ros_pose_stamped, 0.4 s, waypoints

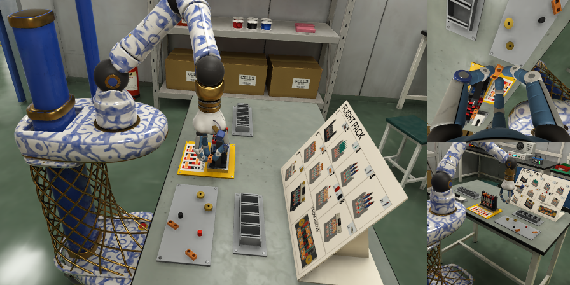R 403 -230 128, 3 -1 -100, -99 14 -3, 15, tips 0 -17 147, 12 8 146, -12 8 146. Base. Camera 439 -1007 658, -3 85 -53, 100 6 4
pose: {position: {x: 0.4026, y: -0.2296, z: 0.1285}, orientation: {x: -0.654, y: 0.757, z: -0.014, w: 0.006}}
gripper: {position: 0.0152}
thumb: {thumb_x: 0.0000, thumb_y: -0.0170, thumb_z: 0.1467}
index: {index_x: 0.0124, index_y: 0.0085, index_z: 0.1458}
middle: {middle_x: -0.0121, middle_y: 0.0085, middle_z: 0.1458}
base: {forward: 0.0000, left: 0.0000, turn_left: 0.000}

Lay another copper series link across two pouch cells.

pose: {position: {x: 0.4076, y: -0.1216, z: 0.1591}, orientation: {x: -0.692, y: 0.721, z: -0.016, w: 0.016}}
gripper: {position: 0.0008}
thumb: {thumb_x: 0.0000, thumb_y: -0.0127, thumb_z: 0.1446}
index: {index_x: 0.0106, index_y: 0.0061, index_z: 0.1449}
middle: {middle_x: -0.0103, middle_y: 0.0061, middle_z: 0.1448}
base: {forward: 0.0000, left: 0.0001, turn_left: 0.000}
